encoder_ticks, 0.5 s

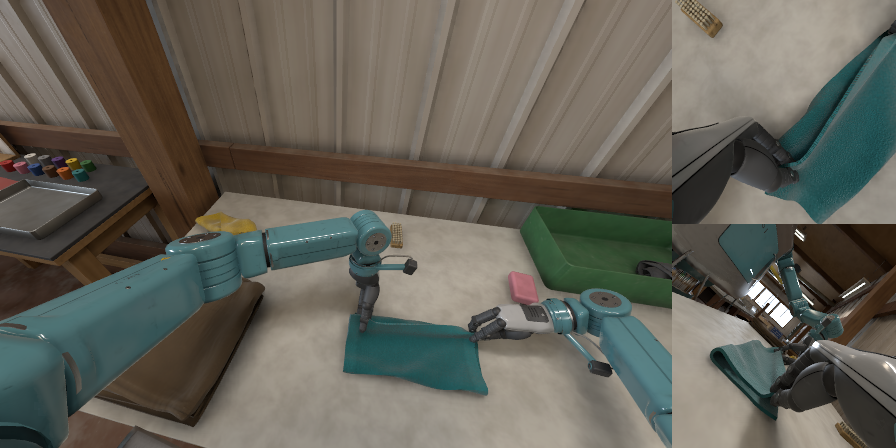R joints 47 25 -30 44 107 -95 -105, 477 -179 32, -11 54 -83, -16 82 55, 0, tips 13 39 125, 22 48 125, 5 44 124. L joints 66 15 -75 73 69 -92 60, 428 54 31, -74 -7 -67, -67 -5 74, 0, tips 15 -36 125, 22 -49 125, 4 -49 126. Torso joints 317. Base. Head 18 42. Camera 144 26 580, 71 23 -67, 31 -95 0
2587,2330,1701,2546,3264,962,850,0,13,39,125,22,48,125,5,44,124,2797,2217,1193,2884,2835,1002,2735,0,15,-36,125,22,-49,125,4,-49,126,317,0,0,2048,2253,2526

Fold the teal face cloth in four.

2604,2315,1699,2497,3258,957,824,0,16,54,120,20,41,122,5,43,123,2797,2207,1191,2861,2833,1005,2723,0,16,-51,120,21,-41,122,4,-44,123,317,0,0,2048,2252,2527
